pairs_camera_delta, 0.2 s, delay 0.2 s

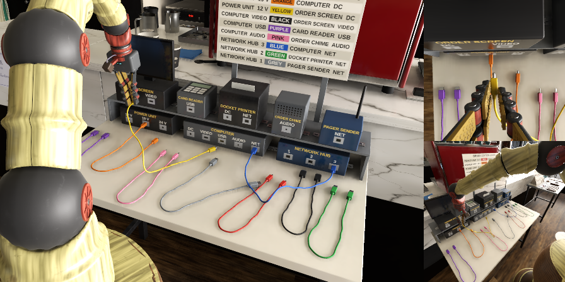R -276 -147 1250, 4 76 65, 93 20 -30, 11. Base. Camera 682, 3 -86 -51

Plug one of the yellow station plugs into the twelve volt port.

position x=-74 y=+18 z=+47 rotation rx=+0.3 ry=+0.0 rz=+0.3 grip=-10
